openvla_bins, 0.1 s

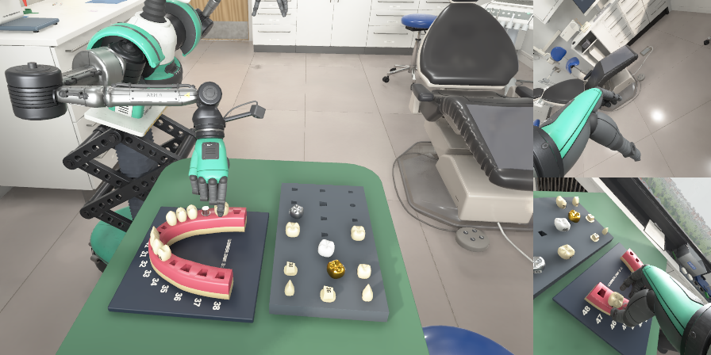R -98 54 836, 0 84 55, 7 54 -84, 25, tips 15 19 125, 15 74 126, 6 43 74, -10 40 65, -22 39 58. L 9 -639 1531, 1 84 55, -99 -5 10, 96, tips 15 12 123, 21 -106 124, 4 -106 125, -13 -107 122, -28 -104 102. Base. Camera 584, -1 -84 -55

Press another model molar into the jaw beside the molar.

133 122 123 128 122 124 63 128 128 128 128 128 128 128 128 128 128 128 128 129 128 129 128 128 128 128 128 128 255 128 128 128 128 128 128 128 128 128 128 128 128 128 128 128 128 128 128
